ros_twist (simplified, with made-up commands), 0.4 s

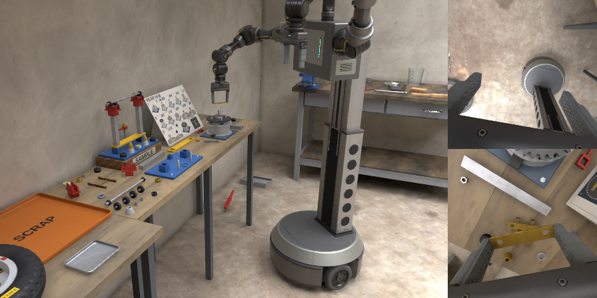R 416 -577 163, 1 0 -100, 100 1 1, 85. L 449 374 541, 0 0 -100, 0 -100 0, 110. Base. Camera 1288 1806 785, -33 -88 -35, -94 35 0

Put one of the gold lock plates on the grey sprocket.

right_twist: {linear: {x: 0.057, y: 0.226, z: 0.066}, angular: {x: 0.00, y: 0.00, z: 0.94}}
right_gripper: {position: 0.075}
left_twist: {linear: {x: 0.000, y: 0.000, z: 0.000}, angular: {x: 0.00, y: 0.00, z: 0.00}}
left_gripper: {position: 0.110}
cmd_vel: {linear: {x: 0.000, y: 0.000}, angular: {z: 0.000}}
